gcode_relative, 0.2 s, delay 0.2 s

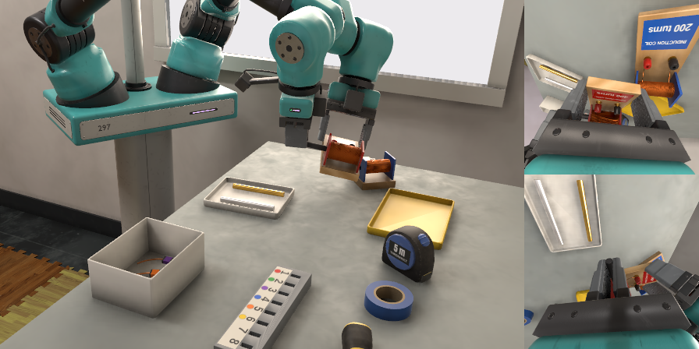R 739 -3 115, -19 16 -97, -70 67 25, 8. L 728 118 86, 14 -34 -93, 64 75 -18, 70. Camera 1464 -579 450, -75 52 -41, 56 83 3

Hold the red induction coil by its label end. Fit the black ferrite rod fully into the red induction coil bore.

T1 G91 G1 X2.4 Y3.1 Z-0.9 A0.0 B0.0 C0.0 S0.0
T2 G91 G1 X-1.9 Y-1.9 Z0.9 A0.0 B0.0 C0.0 S57.0
